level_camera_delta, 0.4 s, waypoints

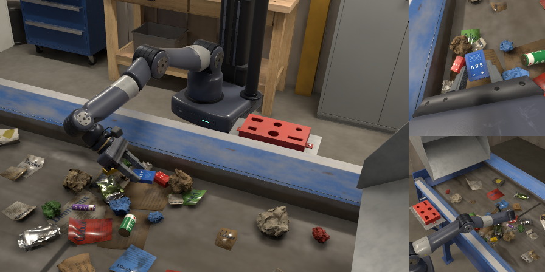R -154 831 1082, 74 66 -11, -15 0 -99, 45. Camera 914, 3 54 84, 100 -5 0

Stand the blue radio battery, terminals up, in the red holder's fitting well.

R571418527509494530490
